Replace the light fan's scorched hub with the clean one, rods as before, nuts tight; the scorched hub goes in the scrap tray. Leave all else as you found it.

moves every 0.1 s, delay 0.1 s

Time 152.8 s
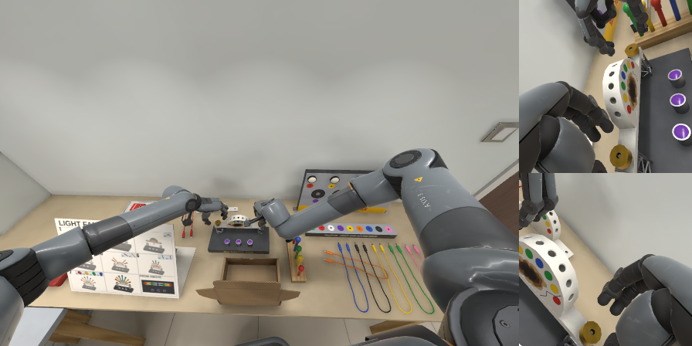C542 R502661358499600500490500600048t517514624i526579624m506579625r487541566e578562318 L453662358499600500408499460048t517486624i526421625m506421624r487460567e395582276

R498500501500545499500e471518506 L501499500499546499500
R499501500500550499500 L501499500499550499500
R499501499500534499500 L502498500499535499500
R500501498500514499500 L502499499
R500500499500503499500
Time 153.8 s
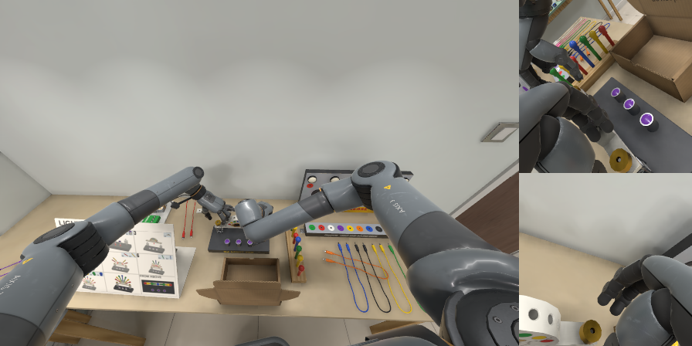C542 R501662358500600500552500586048t517514624i526579624m506579625r487541566e567571319 L454662358500600500403500523048t517486624i526421625m506421624r487460567e411584288

hold
R500499500
hold
hold
hold
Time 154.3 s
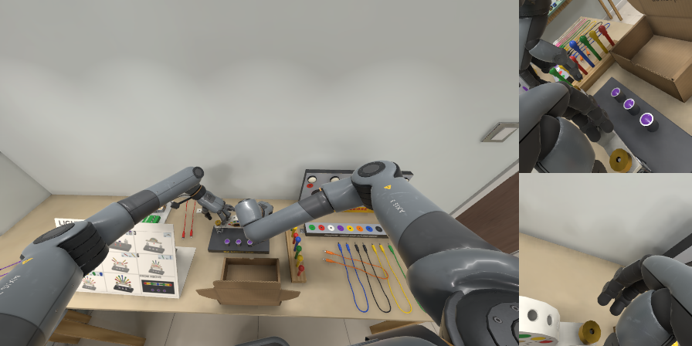C542 R502662358500600500552500586048t517514624i526579624m506579625r487541566e567571319 L454662358500600500403500523048t517486624i526421625m506421624r487460567e411584288

R500510500t500505500i500495500m500494499e496502500 L500509500t500495500i500505500m500505500
R500518500t500511500i499490500m500489499 L500518499t500489500i499511500m500511500
R500516500t500512500i499488500m500487500 L500516499t500488500i499512500m500512500
R500509500t500511500i499489500m500488500 L501510500t500489500i499513500m500511500
R500504500t500509500i500495500m500495500 Lt500490500i499506500m500504500
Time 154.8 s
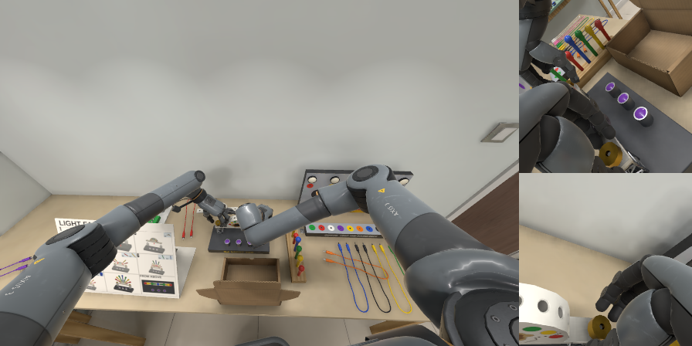C542 R502668358500600500552500586024t517526624i525567625m506566625r487541566e565574319 L454668358501600500403501523024t517474624i525434625m506434624r487460567e415586288

Rt500503500i500495500 Lt500497500i500505500m500504500
Rt500502499i500499500m500498499 Lt501498499i500502499m500501500
Rt501509497i500495499m500494498r500500498 L500500500t501491497i499506498m500505498r500500498
Rt501513496i499493498m500491497r500500497 Lt502482494i499509496m500508496r500500497
Rm500492497 Lt502481494i499510497m500508496
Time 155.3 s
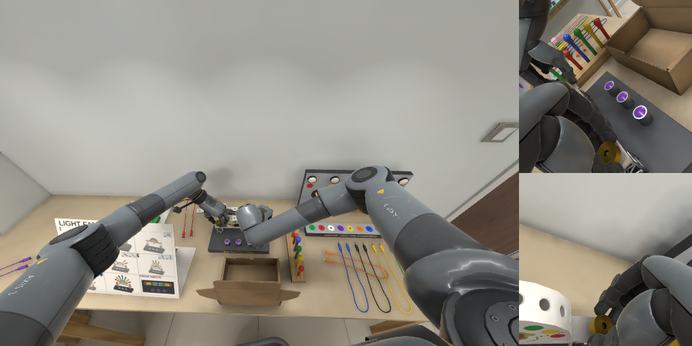C542 R501668358500600500552500586018t517529623i525564625m506564624r487541565e564574318 L454668358500600500403500523018t517472623i525437624m506437624r487460565e415586288

Rt501513496i499493498m500491497r500500497 Lt502480494i499511497m500509497r500500497
R500499500500496500500r500500497 L500499500500496500500t502481494r500500497
R500500500500476500500 L500500501500476501500
R500500500500456501500r500500497e527480500 L499500501500456501500r500500497e456498472
R501499499500453501500t501515496 L499500501501453501500
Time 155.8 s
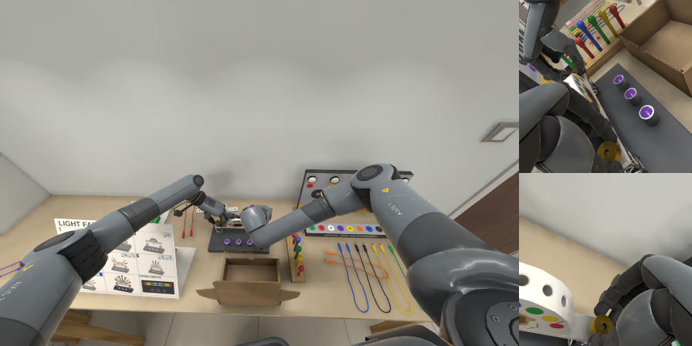C542 R501668358500600500520499598018t517529623i525563624m506563624r487541561e570570319 L453668358499600500401499490017t517471623i525437625m506438624r487460561e405586282

R500500499500459500500t501517495i499492498m500491497r500501497 L499500501501458500500
R500500500499463500500t501519494i499491497m500490496e518484497 L498500501501462500500r500499497
R501500500499464501500t501520494i499490497r500501498 L499500501501464500500e486509478
R501500500499465501500r500501498 L499500501501465500500
R501500500500465501500 L499500501501465500500
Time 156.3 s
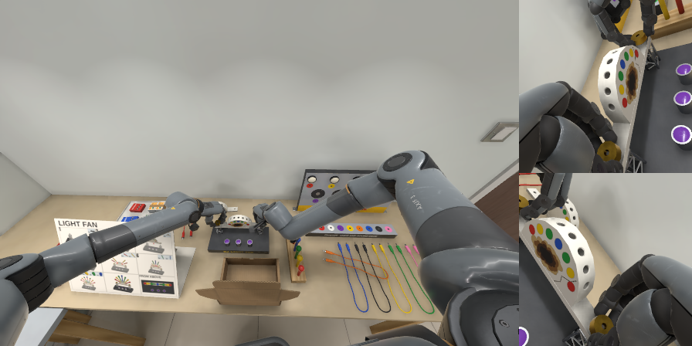C542 R501668358500600500451500587017t517529623i525563624m506563625r487542557e579562317 L454668358500600500432500427017t517471623i525437625m506438624r487459557e394588270

R500500500500462501500 L500501501500462500500r500499499
R500500501500454501500 L500500500500453501500
R500501501499447500500 L500500500500446501500
R501501501499443500500 L500500501501442501500
R501501501499441500500 L500500501501440501500
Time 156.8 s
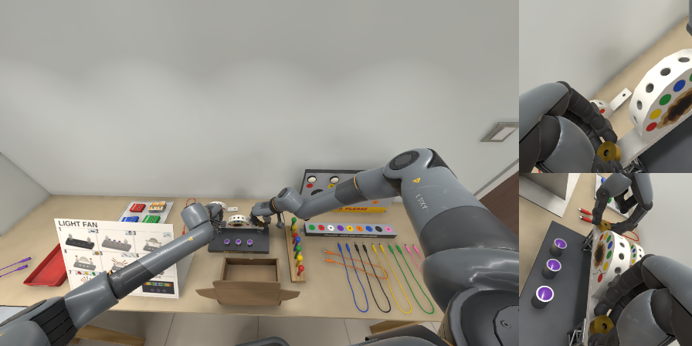C542 R502668358500600500401500516017t516529623i525563624m506563624r486543556e578562318 L454668359501600500515500401017t516471623i525438625m506438624r487458556e406609260

R500501502499440501500 L500499500500440501500e553522513
R500501502499446501500 L500499500499446502500
R500501502500468500500 L501499499499468502500
R499501501 L501499499500489501500
hold
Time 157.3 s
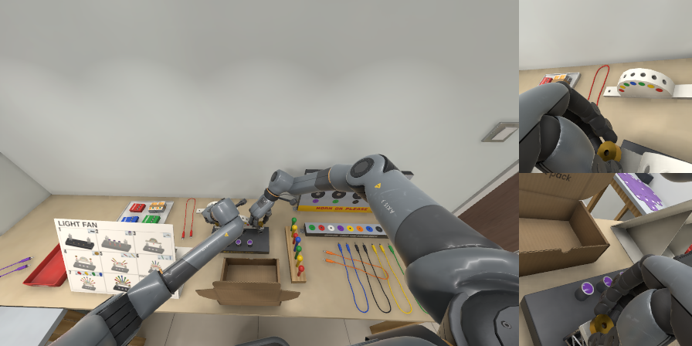C542 R502667358500600500416500445017t517529623i525563625m506563624r486543556e563568320 L454668358500600501578500437017t516471623i525438625m506438624r487458556e426616264

hold
Rt501514496i499493498m500493497 Lt502487496i499508497m500507497r500499500
R499501501500501500500t500504499i500498499m500498499 L500499499499502500500t500496499i500502499m500502499r500499500
R499501501500502500500t500499500i500501500m500501500 L500499499499503500500t500501500i500499500m500499500r500501500
R499501501500507500500t500499500i500501500m500501500 L501499499499507500500t500501500i500499500m500498500r500501500
R499500500500526500500t500498500i500502500m500502500 L501498500500526500500t500502500i500498500m500498500
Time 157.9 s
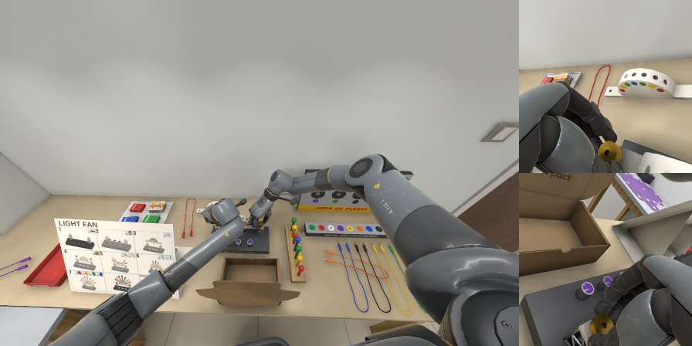C542 R502667358500600500415500447020t517528623i525565625m506564625r486543556e564568320 L454668359500600500576500435020t517473623i525436625m506436625r487458556e425616264

R499498500501545500500t500498500i500502500m500502500 L500498500500545499500t500502500i500498500m500498500e455490486
R499496499501556500500t500494500i501507500m500508500r500499502 L500498499500556499500t500506500i501493500m500493500r500500502
R499496499500559500500t500493500i501508500m500511500r500499505 L500499499500560499500t500508500i501492500m500492500r500501505
R499498499500558500500t500495500i501506500m500507500r500497506 L500499499500560499500t500506500r500501505e456464503
R499499500500556500500r500498506 L499499500500557499500t500502500r500501506
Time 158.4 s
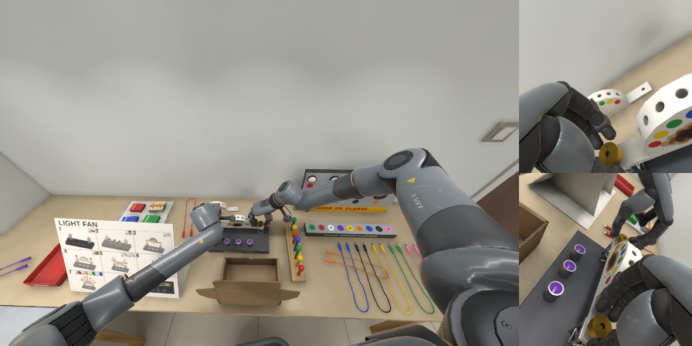C542 R502666358500600500406500534035t517522623i526572625m506573624r487541559e581560317 L454667359499600500497500400035t517480623i526428625m506429625r487459560e401605261

R500500500500549499500r500499505e498498501 L499499501499549498500r500501505
R501501500501540499500m500499500r500500504e493500503 L499500501499540498500r500500505
R500501500501536499500 L499499501500536499500r500500503
R500501500500535499500 L499500500500535499500
R499500500500534499500e485510504 L500499501500535499500
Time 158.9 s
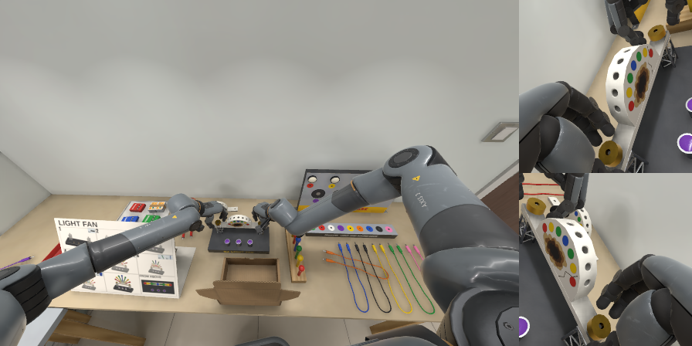C542 R502666358500600500461500592037t517520623i526574625m506573624r487540566e578561318 L453667358499600500425499434037t517480623i526427625m506427625r487460566e394585273

R499501499501534499500e480511505 L501499500500536499500
R499502500501537499500 L501499500499538499500
R498502501500545500500e471520504 L501501500499546499500
R498503501500549499500 L502501500499549499500
R499502499500532499500 L503500499499533499500
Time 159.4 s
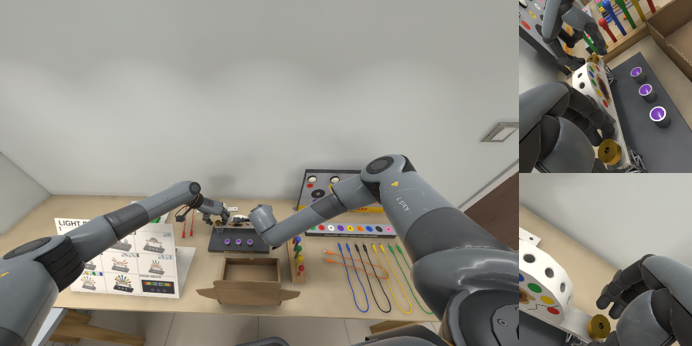C542 R502667358499600500534500594037t517520623i526574625m506573624r487540566e566570319 L453668359500600501400500503036t517480623i526427625m506429624r487460567e411586287

L504500498m500496501
Lm500494501
R500500499500500500500 L504500498500501500500m500493501
R500500500 Lm500492502
Lm500491502
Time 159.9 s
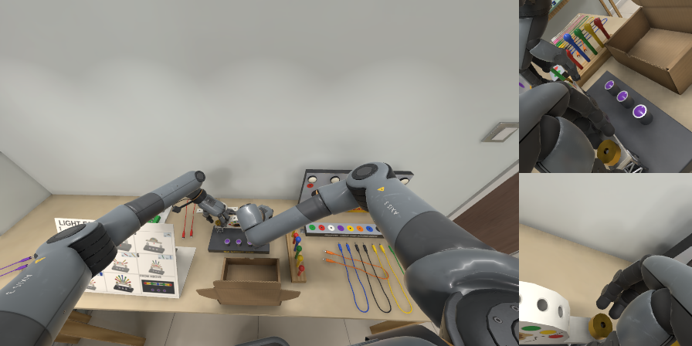C542 R502668358500600500552500586037t517520623i526574625m506573624r487540566e564572320 L453668359501600501403501523035t517480623i526427625m506432623r487460567e415586289

L504501500499500501500m500490502
Lm500489502
Rt500505500i499494500m500495500 Lt500494500i499506500m500502501
Rt500511500i499489500m500489500 Lt500489500i499512500m500503501
Rt500506500i499494500m500494500 Lt500488500m500504500
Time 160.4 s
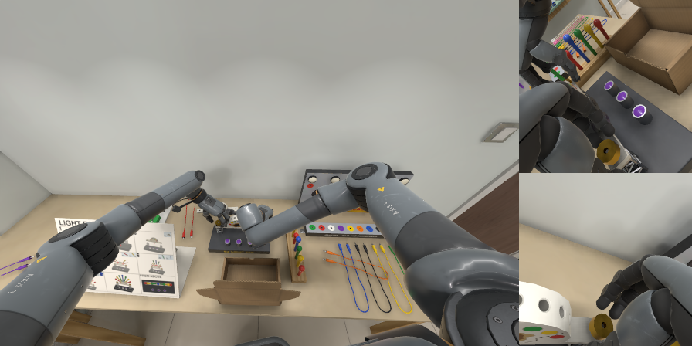C542 R502668358500600500552500586032t517522623i526571625m506571625r487540566e565572319 L454668358501600500403501523030t517478623i526429625m506432624r487460567e415586289

Rt501506499i500498499m500497499 Lt500496500m500504500
R500500500t501512497i500495498m500496498r500500498 L501501500i500502499m500501500
Rt501511497r500500497 Lt501490497i500506498m500503499r500500498
Rt501507498i500496499m500497499 Lt502482494i499509497m500506497r500500497
Rt501509498i500496499m500497499r500500497 Lt502479494i499510497m500507497
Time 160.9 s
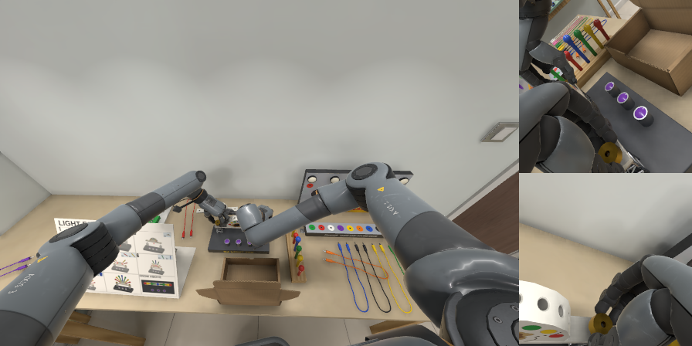C542 R502668358500600500552500586018t517530623i525565624m506564624r487540564e564572319 L454668358500600500403501523019t517472623i525437625m506437624r487460566e415586289

R500500501500488500500t501511497i500495499m500496499r500500497 L500501501500487501500t502480494i499511497m500508497r500500497
R500500501500465500500t501512497i500494499e520483500 L500501501501464501500r500500497
R500499501500453501500t501513497r500500497 L500500501501452501500
R500500501500455501500t502515495i499493498m500495498e526481497 L499500501501455500500r500500497
R500500501500460501500t502517495i499492498m500494498r500501497 L499501502500461500500
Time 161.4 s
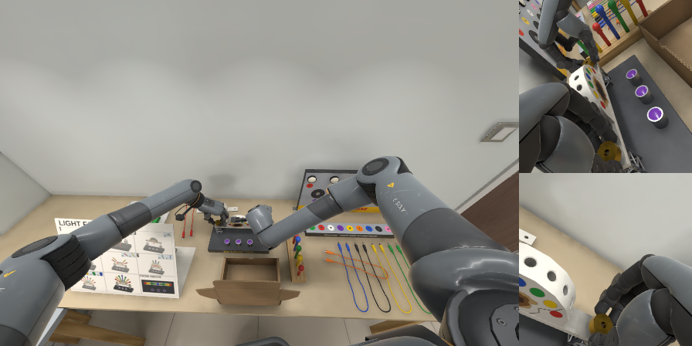C542 R502668358500600500504500600018t517530623i525565624m506564624r487540560e573565319 L454668359499600500404499473017t516471623i525437625m506438624r487460561e399585279

R500500501500463501500t502518494m500493497e517486497 L499501501500463500500e482501480
R500500501500464501500 L500501501501464500500r500499497e488514476
R500500501500464500500t502519494i499490497m500492497r500501499 L500501501501465500500
R499500501500464500500 L500501501501464500500
R499500501499458501500 L500501501501458500500
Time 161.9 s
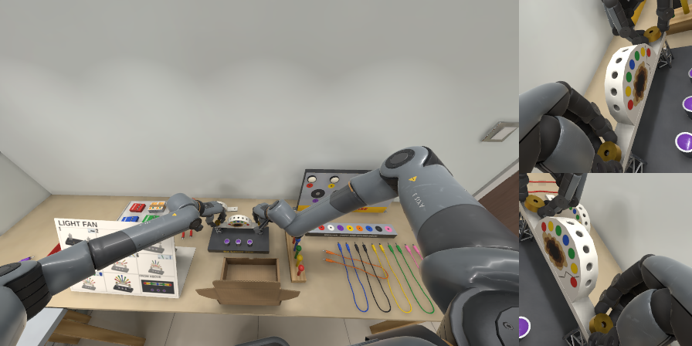C542 R502667358500600501440500580017t517530623i525564624m506563623r487541557e580560317 L454667358500600499442499419017t516471623i525438625m506438624r487459557e395593267

R499500501499450501500r500501499 L500501501501449501500i499511496r500498499
R500501501499444501500 L500500501500443501500
R500501501499441501500 L500500501500440501500
R500501501499439500500 L500500500501439501500
R500501501500440500500 L500499500500440502500e554517516
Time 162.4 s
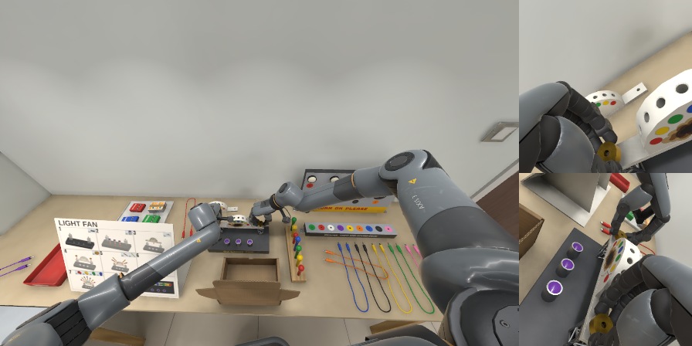C542 R502667358500600500400500494017t517530623i525564624m506562623r486542556e573565319 L454667359501600500536499407017t515471623i525438625m506438624r486457556e415613261

R500501500499456501500 L500499499500456502500
R499501500499480500500 L501499499500480502500
hold
Lt504484495i499509497m500507497
R500501500i499491498m500494498 Lt504483495i499510497
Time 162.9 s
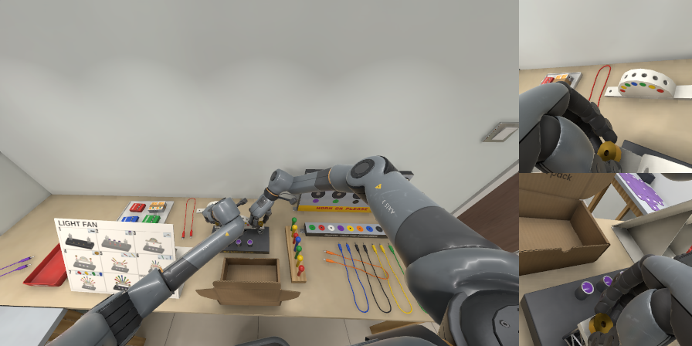C542 R502667358500600500416500446017t517530623i525564624m506563623r486542556e564569320 L454667359500600501577501437017t516471623i525437625m506437624r486457556e426615265

Rt501509498i500496499m500497499 Lt502492498i500505499m500504499
R499501499500501500500t500499500i500499500m500499500 Lt499500500i500501500m500501500
R499501499500502500500i500501500m500501500 L500500499500502499500t499501500i500499500m500499500
R500501499500502500500t500498500i500502500m500502500 L500500499500503499500t499502500m500499500
R500500500500516500500t500499500i500503500m500503500 L500499500499516500500t500502499i500498499m500498499
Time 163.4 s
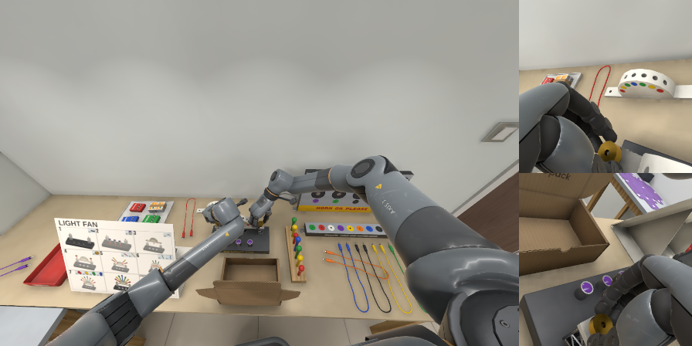C542 R502667358500600500415500447020t517528623i525566625m506564624r486542556e565568320 L454667359500600501576500435020t516472623i525435625m506436624r486457556e425615265

R500499499500538500500t500497500i500503500m500503500 L500498500499537500500t500503500i500497500m500497500
R500497499500552500500t500493500i501506500m500507500r500499504 L499498500500552499500t500507500i501491500m500491500r500502504e451484485
R499496498501557500500m500509501r500499505 L499498499501558499500t501507500i501493500r500503506
R498498499501558500500r500499505 L498499499500559499500t501505500m500495500r500502507
R498499500501556500500r500499506 L498500500500556499500t501501500r500501506e461461509
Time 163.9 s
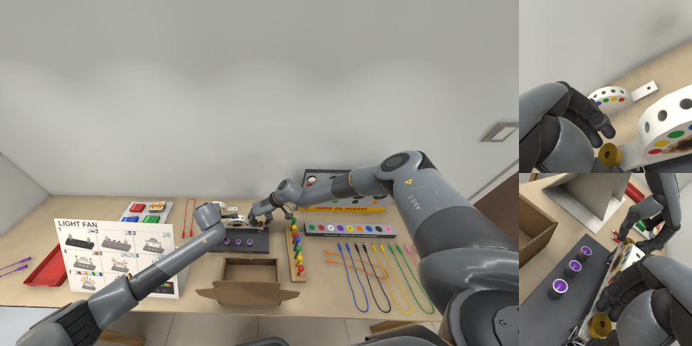C542 R502667358500600500403500525034t517521623i526572625m506572624r487541560e580561317 L454667358499600500506500400036t516479623i526427625m506427624r487459561e403606260

R500499501500551500500m500501500r500499505 L499500501500551498500r500500505
R501500500500543500500r500499504 L498499501500543498500
R501501500501537499500m500499500r500500502 L499499501500537499500
R500501499501535499500e486504505 L499499501500536499500
R500501499500534499500r500500501 L498499501499535499500
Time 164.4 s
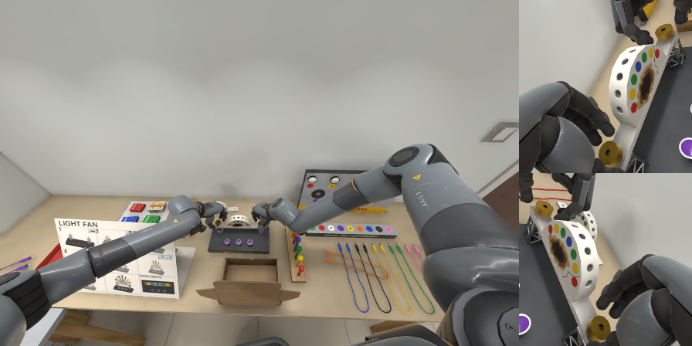C542 R502667358499600500456500590036t517520623i526573625m506574624r487540566e578560318 L454667358499600500429500430036t517479623i526427625m506427624r487459566e394586272

R499501500500534499500 L499499501499535500500
R498502500500535499500e479511505 L501499500500535499500
R498502501500541499500 L501500500499541499500
R499502501500549499500e469521503 L501502500499550500500
R499503499500542499500 L502501499499543499500
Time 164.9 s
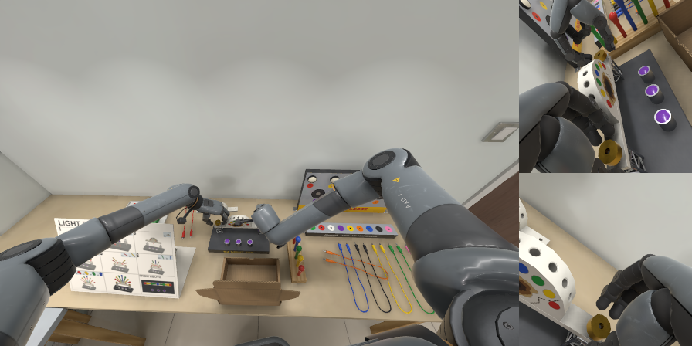C542 R502667358499600500525500597036t517520623i526573625m506573624r487540567e567567320 L453667359499600501400500493036t517479623i526427625m506428624r487459566e408585285

R499502499500521499500 L503501498499522499500
L503501498m500495501
Lm500494502
R500499500 L503500498m500492502
Lm500491502
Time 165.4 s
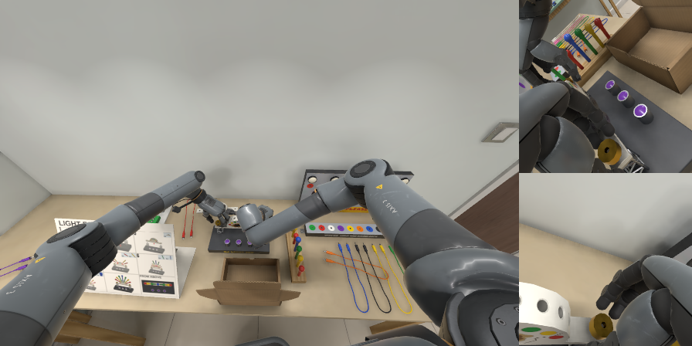C542 R502668358500600500552500585036t517520623i526573625m506573624r487540567e563570320 L453668359501600501403501523034t517479623i526427625m506431624r487459566e414585289

Lm500491502
R501500502 Lm500491502
Lm500490502
hold
Lm500490501
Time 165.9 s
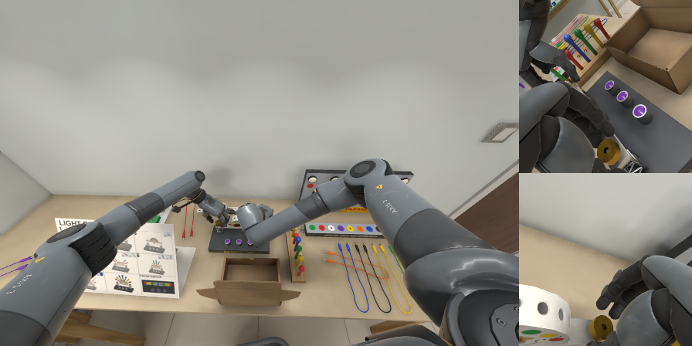C542 R502668358500600500552500586036t517520623i526573625m506573624r487540567e563570320 L453668358501600500403501523035t517479623i526427625m506429624r487459566e414585289

Lm500489501
Rt500502500i500498500m500497500 Lt500498500i500503500m500498501
Rt500508500i499492500m500492500 Lt500492500i499508500m500507501
Rt500511500i499489500m500489500 Lt500494500i499506500m500504500
Rt500501500i500499500m500499500 Lt500494499i500503499r500500499
R499500500t500507499i500498499m500498499r500500498 L500501500t501487497i500506498m500504498r500500497
Rt501514496i500496498m500496497r500500497 Lt502480494i499509497m500507497
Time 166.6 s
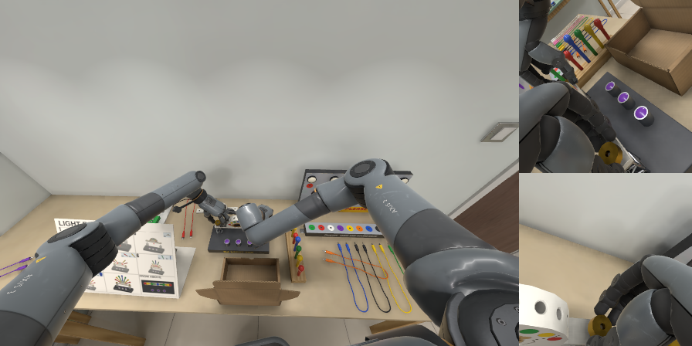C542 R502668358500600500552500586024t517526623i525566624m506566624r487540567e563570320 L454668358501600500403501523021t517473623i525434624m506436624r487459565e414585289

Rt502520494i499491497m500492496 Lr500500497
Rm500493497r500500497 Lt502482495m500507498r500500497
R502500501500496500500t502518495i499492499m500492498r500500497 L502500500500496500500i499508498
R501500502500477500500i499493498e512488501 L501501500500476501500r500500497
R501500502501457500500r500500497 L501501501500456501500r500500497
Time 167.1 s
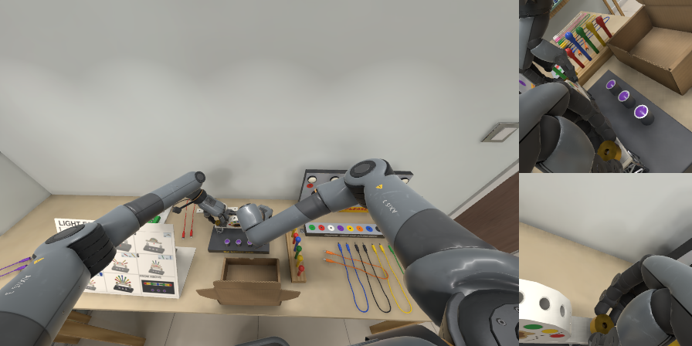C542 R501668358500600500539500592017t517529623i525563624m506563623r487540562e565568320 L453668358500600500400500508017t517470623i525436624m506437623r487459561e409586286

R501500500500453501500t502519494e526481498 L500500500500453501500
R501500501500459501500r500500497 L500501501500459500500m500507497r500499497
R501501501500463501500 L500501501500463500500
R501500501500464501500 L500501501501465500500e485506479
R501500502499464500500t502518494r500501499 L500501501501465500500r500499499
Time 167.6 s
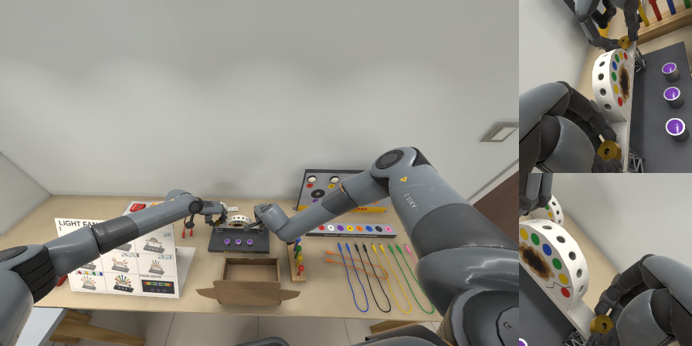C542 R501668358500600501464499593017t517530623i525564624m506563624r487540558e576561319 L453668358499600499422499437017t517470623i525436624m506437623r487458557e395585274

R500500502499465500500 L501500501501465500500
R500500502500463501500 L501501501501462500500
R500500502500455501500t501518494r500501499 L501501501501454500500
R500501502500447501500 L501500501501447500500
R500501502499442501500 L501500502501442501500
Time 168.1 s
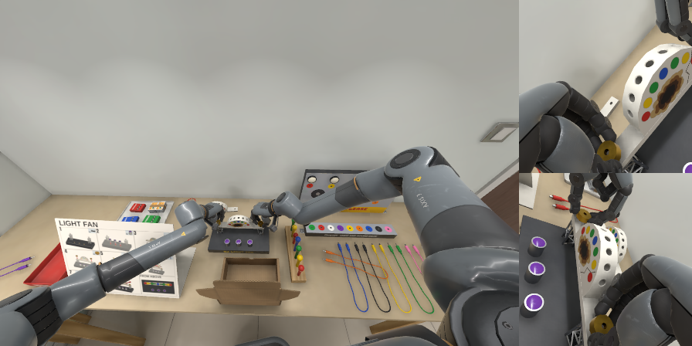C542 R502668359500600501408500540017t517529623i525563623m506563623r487542557e581561317 L454668358500600500490500401017t516470623i525436624m506437624r486458557e401604261

R500501502499440501500e479520505 L500500502500440501500
R500501502499439501500 L500500502500440501500
R500501502499444500500 L500499501500444502500e553514518
R499501502499465500500 L501499500500465502500
R499500502500487500500 L500499500500487501500
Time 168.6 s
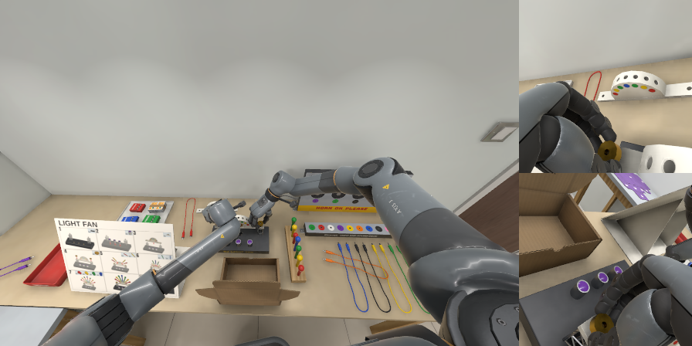C542 R502667358500600499415499448017t518530623i525564624m506563624r487542557e565570319 L454668358500600501576500435017t516470623i525436624m506436624r486458557e424615265

R499500501 L500499500
hold
R499501501t499513497i500494499m500495498r500501500 Lt503487496i500506498m500506497
R499501501500501500500t500504499i500498499m500498499 L500500500499501500500t501496499i500502499m500502499
Rt500499500i500501500m500501500r500499500 Lt500501500i500499500m500499500
R499501501500502500500t500499500i500501500m500501500r500499500 L500499500500502500500t500502500i500499500m500499500
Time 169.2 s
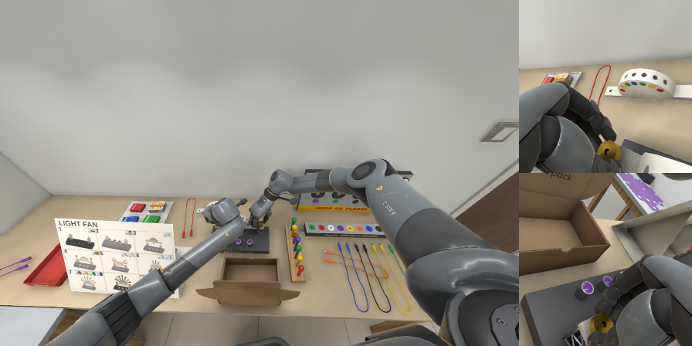C542 R502667358500600500416500446018t518529623i525565624m506564624r486543557e565570320 L454668359500600500577500436018t516470623i525435624m506436624r486458557e425615266

R499501501500506500500t500498500i500502500m500502500 L500499500500506500500t500502500i500499500m500498500
R500499500500525500500t500498500i500502500m500503500 L499499501500525500500t500502500i500498500m500498500
R500498499500545499500t500494500i501506500m500507500r500500502 L499499500500545500500t500506500i501494500m500494500r500501502e457489486
R499497499500555499500t499493500i501508500m500509501r500499505 L499499499500555499500t500507500m500493500r500501505
R498497499501557500500m500509501r500499505 L499499499500558499500t500507500r500501505e451473493
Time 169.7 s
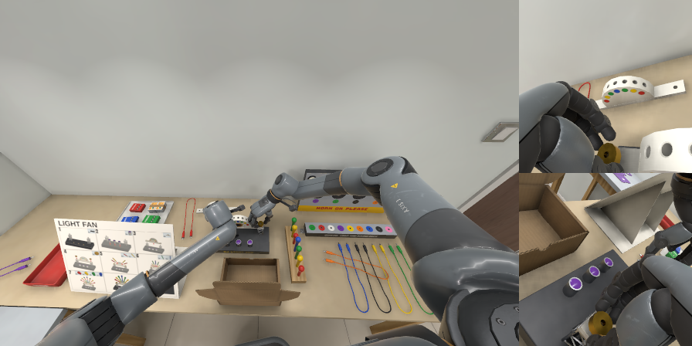C542 R502667358501600499400500491028t518525623i526570624m506567623r487542558e577565317 L454667359499600500540500408028t516476623i526430624m506431624r487458557e410611261

R498498500501557500500i500502500m500508501r500499506 L498499500500558499500t500503501i500498501r500501506
R499499501501555500500i500499501m500503501r500500505 L498500500500556498500r500501505
R500500501501547500500m500499501r500500504 L499500501500548498500r500501504
R501501500500540499500m500498500 L498499501500540499500m500500501r500500503
R501501500500536499500 L499499500499536499500t501500500
